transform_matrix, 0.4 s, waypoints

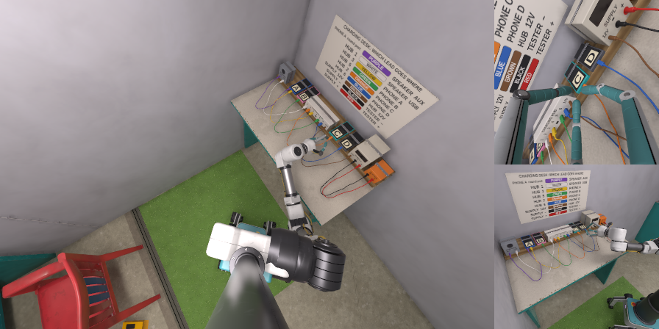R 654 -286 144, 65 -62 -44, -31 30 -90, 19, tips 0 -16 199, 14 8 200, -14 8 199. Base. Camera 30 6 1142, 35 9 -93, 24 -97 0
matrix: -0.694 -0.311 0.649 0.654 -0.720 0.304 -0.624 -0.286 -0.003 -0.900 -0.435 0.144; gripper: 0.019; thumb: 0.000 -0.016 0.199; index: 0.014 0.008 0.200; middle: -0.014 0.008 0.199
base: 0.000 0.000 0.000

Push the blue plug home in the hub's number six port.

matrix: -0.694 -0.311 0.649 0.654 -0.720 0.305 -0.623 -0.286 -0.004 -0.900 -0.436 0.144; thumb: 0.000 -0.016 0.200; index: 0.014 0.008 0.199
base: 0.070 0.070 0.001
